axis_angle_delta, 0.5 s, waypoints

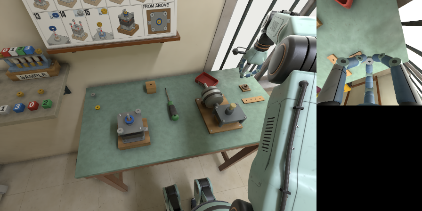R 525 -349 58, 0 0 -100, 53 -85 0, 17, tips 0 -16 146, 15 9 146, -15 8 146. Base. Camera 54 195 571, 57 -12 -81, -20 -98 0

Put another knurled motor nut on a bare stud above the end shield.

position: -4.6 17.5 6.4; rotation: 0.02 0.02 1.00 19.3; gripper: 0.2; thumb: 0.0 0.2 -0.1; index: -0.3 -0.2 -0.1; middle: 0.3 -0.2 -0.1
